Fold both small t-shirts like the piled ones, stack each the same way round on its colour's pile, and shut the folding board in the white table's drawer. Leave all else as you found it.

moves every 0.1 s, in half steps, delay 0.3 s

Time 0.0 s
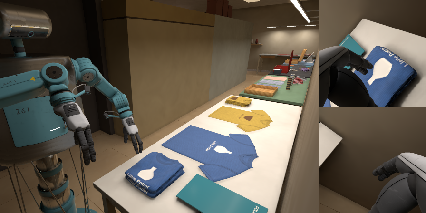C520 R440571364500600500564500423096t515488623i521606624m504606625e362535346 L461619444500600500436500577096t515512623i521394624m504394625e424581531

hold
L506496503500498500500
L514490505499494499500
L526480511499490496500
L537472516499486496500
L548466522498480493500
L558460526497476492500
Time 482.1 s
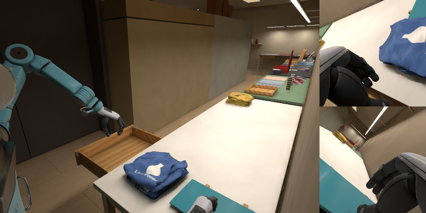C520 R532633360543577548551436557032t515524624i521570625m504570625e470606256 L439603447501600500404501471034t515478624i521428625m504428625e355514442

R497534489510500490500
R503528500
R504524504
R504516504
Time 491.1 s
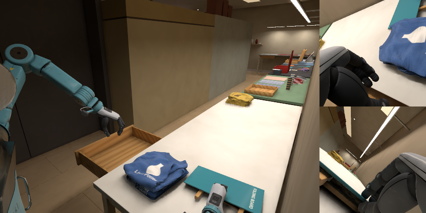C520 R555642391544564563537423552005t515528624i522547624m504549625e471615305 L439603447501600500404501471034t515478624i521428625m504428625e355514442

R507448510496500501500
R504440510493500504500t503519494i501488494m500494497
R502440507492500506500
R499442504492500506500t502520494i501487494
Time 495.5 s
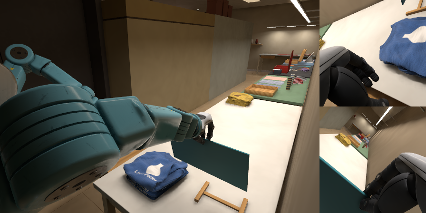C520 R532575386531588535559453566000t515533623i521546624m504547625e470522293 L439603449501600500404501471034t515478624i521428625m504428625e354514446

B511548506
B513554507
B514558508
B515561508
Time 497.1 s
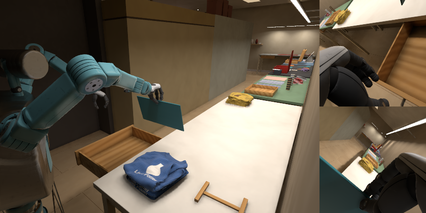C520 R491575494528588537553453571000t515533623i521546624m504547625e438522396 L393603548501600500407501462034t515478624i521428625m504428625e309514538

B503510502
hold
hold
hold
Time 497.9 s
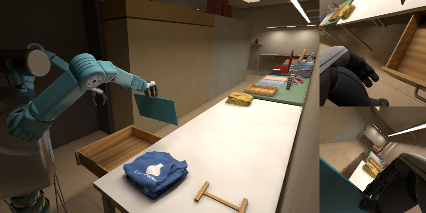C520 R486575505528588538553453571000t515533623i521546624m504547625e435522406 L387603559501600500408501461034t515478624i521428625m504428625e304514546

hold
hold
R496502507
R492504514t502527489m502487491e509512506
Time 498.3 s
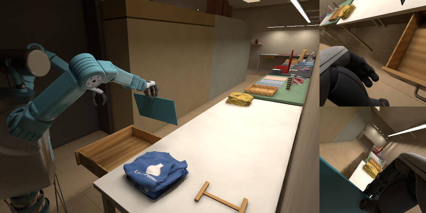C520 R486575505528588538553453571000t515533623i521546624m504547625e435522406 L387603559501600500408501461034t515478624i521428625m504428625e304514546

R485508524e514520508
R479510530e517524514
R475512537e517528519
R472514543e516530527
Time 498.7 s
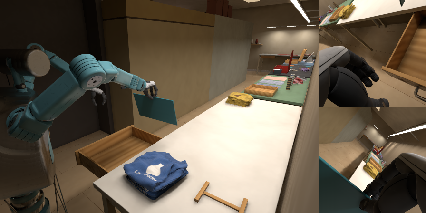C520 R485576508528588538553453571000t515533623i521546624m504547624e436524407 L387603559501600500408501461034t515478624i521428625m504428625e304514546

R471516547500502500500e513530532
R471514547e512532537
R471514547e508528535
R471516547501500499500
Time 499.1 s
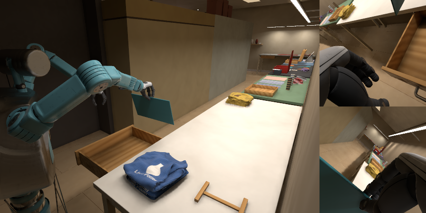C520 R480579516528589537553454571000t515533623i521546624m504547624e440530413 L387603559501600500408501461034t515478624i521428625m504428625e304514546

R471514547
R470518546
R473522546
R472526543501502501500
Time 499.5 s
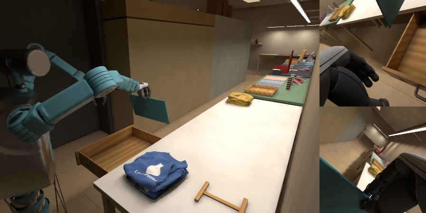C520 R474582527528588537553453570000t515533623i521546624m504547624e440535422 L387603559501600500408501461034t515478624i521428625m504428625e304514546

R477530539
R478538534
R482544530501500499500e502540532
R486548526e507552521
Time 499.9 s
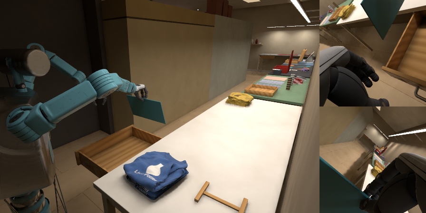C520 R468588536528588537554453570000t515533623i521546624m504547624e439540431 L387603559501600500408501461034t515478624i521428625m504428625e304514546

R490552519e509554520
R495550511e507548515
R497548506
R497540503
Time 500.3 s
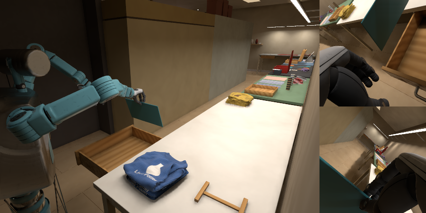C520 R464598542528588537554453570000t515533623i521546624m504546624e439550437 L387603559501600500408501461034t515478624i521428625m504428625e304514546

R500530500
R500522500
hold
hold
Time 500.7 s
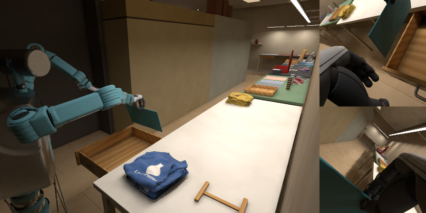C520 R464607544529588537554453570000t515533623i521546624m504547624e440557438 L387603559501600500408501461034t515478624i521428625m504428625e304514546

hold
hold
hold
hold
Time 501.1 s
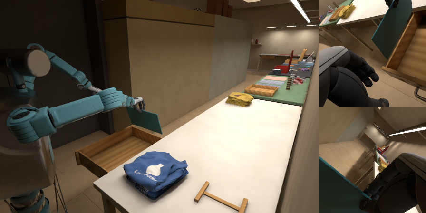C520 R464610544529588538554453569000t515533623i521546624m504546624e440558438 L387603559501600500408501461034t515478624i521428625m504428625e304514546

R500498497
hold
hold
hold
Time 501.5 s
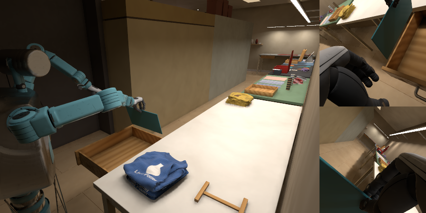C520 R464610544529588538554453570000t515533623i521546624m504546624e441558438 L387603559501600500408501461034t515478624i521428625m504428625e304514546

R500504500
R500510500
R500516500
R499520499
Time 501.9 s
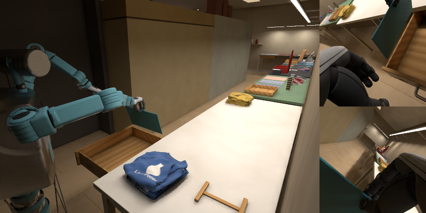C520 R464610544529588538554453570000t515533623i521546624m504546624e441558438 L387603559501600500408501461034t515478624i521428625m504428625e304514546

R499528499
R500532497e499514507
R501534499e499516504
R499534499
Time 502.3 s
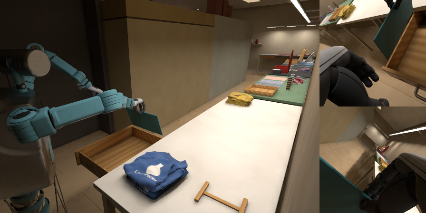C520 R464614543529588538554453570000t515533623i521546624m504546624e441562438 L387603559501600500408501461034t515478624i521428625m504428625e304514546

R499534499
R500532500
R500532500
R499534499
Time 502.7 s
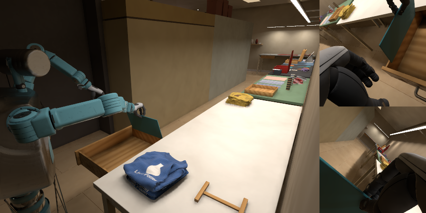C520 R464621543529588537554453570000t515533623i521546624m504546624e441566439 L387603559501600500408501461034t515478624i521428625m504428625e304514546

R500534497
R501532499
R500534497e496518507
R499534499
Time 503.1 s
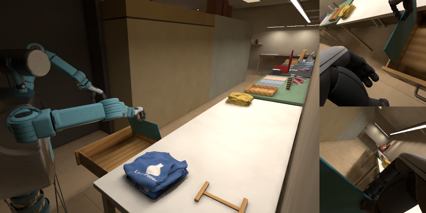C520 R464629543529588538554453570000t515533623i521546624m504546624e441572440 L387603559501600500408501461034t515478624i521428625m504428625e304514546

R497534497
R497532494
R494530492
R493526487
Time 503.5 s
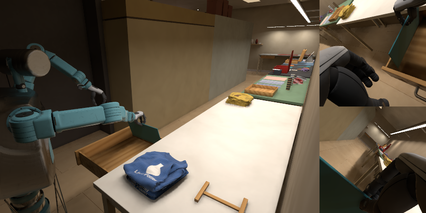C520 R464636543529588538554453570000t515533623i521546624m504546624e440577441 L387603559501600500408501461034t515478624i521428625m504428625e304514546

R484522482501500499500
R481520476503500497500
R480518475
R480516475501500499500e507506487
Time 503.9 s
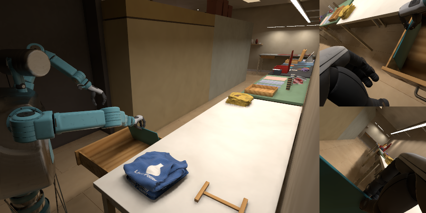C520 R463642541529588538554452569000t515532623i521546624m504546624e440581439 L387603559501600500408501461034t515478624i521428625m504428625e304514546

R481518476503500497500t503529488e505506489
R481518476
R481520476501500499500
R483520478501500499500m501489493
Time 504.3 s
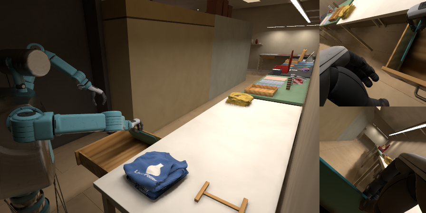C520 R458646535530587539553450569000t515531624i521545624m504545623e442583435 L387603559501600500408501461034t515478624i521428625m504428625e304514546

R486520480501500499500
R487516485501500499500
R490512487i497481489m501490494
R491510492
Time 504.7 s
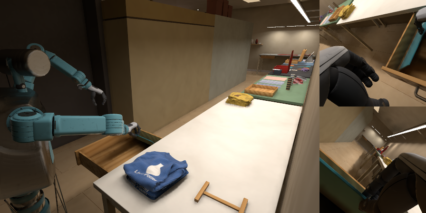C520 R454650531532586541552448568000t516531624i521545624m504545623e443587432 L387603559501600500408501461034t515478624i521428625m504428625e304514546

hold
hold
R500502500
hold
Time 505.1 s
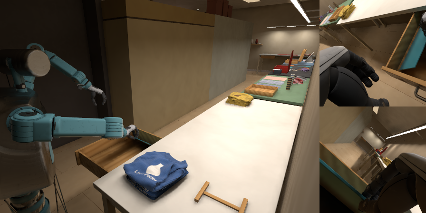C520 R452653528533585542552447567000t516530624i521544623m504545623e443589431 L387603559501600500408501461034t515478624i521428625m504428625e304514546

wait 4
R501502501t503532487i497482490
hold
hold
R500504497
R497508494
R496514493500502500500
R494516492
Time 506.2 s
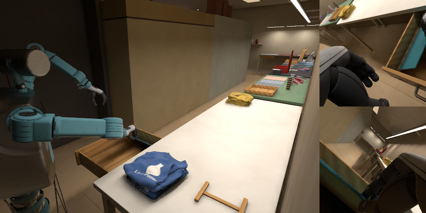C520 R452653528533585542552447567000t516530624i521544623m504545623e443589431 L387603559501600500408501461034t515478624i521428625m504428625e304514546

R491520489501500501500
R490524487503500500500t503533486i497483491m501491495e496514496
R488528486e496516499
R488528486500500500500e496518496
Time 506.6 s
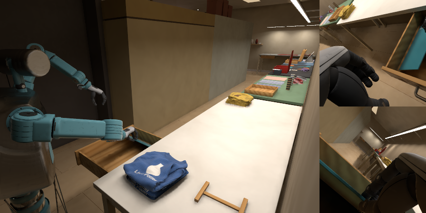C520 R451656527534584543552446566000t516529625i521544623m504545623e442592430 L387603559501600500408501461034t515478624i521428625m504428625e304514546

R490528487e496518496
R490528490500500503500i497484491m500492495e494516497
R490528490e493516499
R491528492t502536485i498485492m500492496e494516497
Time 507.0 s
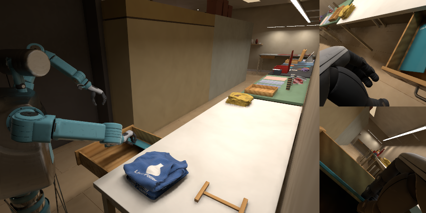C520 R449661524536582544551443565002t516527625i521543623m505545623e441595429 L387603559501600500408501461034t515478624i521428625m504428625e304514546

R494528492499498501500m499493497e494516500
R494530492e494516500
R496530493499500501500i498487493m501491496e492516500
R496528493m502489494e492516500
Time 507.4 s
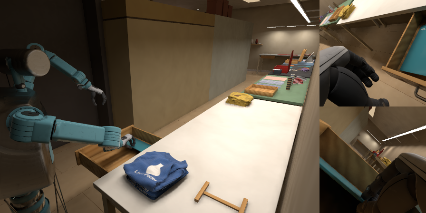C520 R447667522536582545550442564004t515526625i520543623m504547623e440600429 L387603559501600500408501461034t515478624i521428625m504428625e304514546

R497526494e493512502
R499522496
R499518499
R499514499m501489495
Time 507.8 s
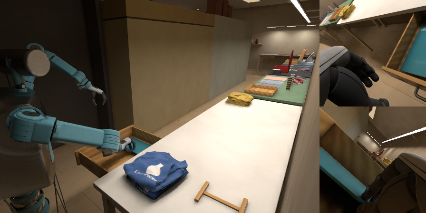C520 R446672521537581546549441564006t516524625i521543623m503548624e438603429 L387603559501600500408501461034t515478624i521428625m504428625e304514546

hold
hold
Ri498488493m500490495
Rt504528488m500496497
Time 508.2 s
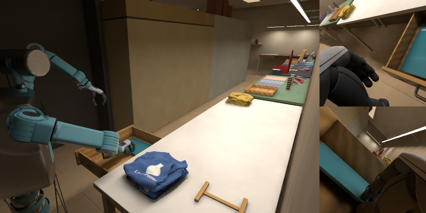C520 R446675520536581546550442564006t516525625i521542623m505548624e437605429 L387603559501600500408501461034t515478624i521428625m504428625e304514546

R501498501500500500500i498489493
hold
R500492500t504520492i499493496m499500499
R499480499499500501500t502494503i501518505m499520506
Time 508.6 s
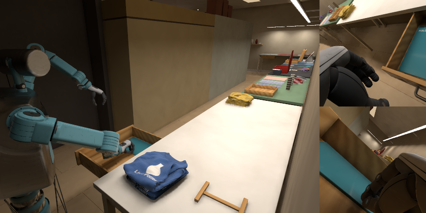C520 R446675520535582545550443565000t513538622i521543623m506544622e437605429 L387603559501600500408501461034t515478624i521428625m504428625e304514546

R499464499t500462504i501549505m499548506
R497450497497500503500t499450501i502552502m499553503e523462494
R497436494t501458498i499538498e528450491
R497422492497500503500t501479496i498521495m499519497e528444485
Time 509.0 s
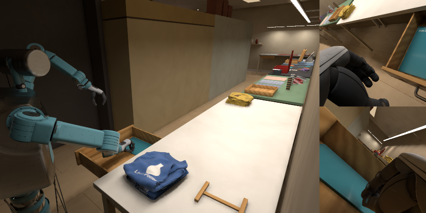C520 R446671520535582545551443565018t514530626i522562628m505564628e439602428 L387603559501600500408501461034t515478624i521428625m504428625e304514546

R497414492496500504500m500509498e528438483
R501412490492502506500e527432484
R505414489490504507500i500502499m500503499e522430483
R508412489490504507500e518428481
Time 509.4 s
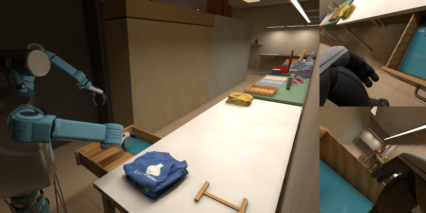C520 R445655518533584543552446566096t515489623i521604625m504604626e445590425 L387603559501600500408501461034t515478624i521428625m504428625e304514546

R510412487490502507500e515428481
R510414487489504509500e512428479
R514414486489504509500e508430477
R517416480490504507500e505432472
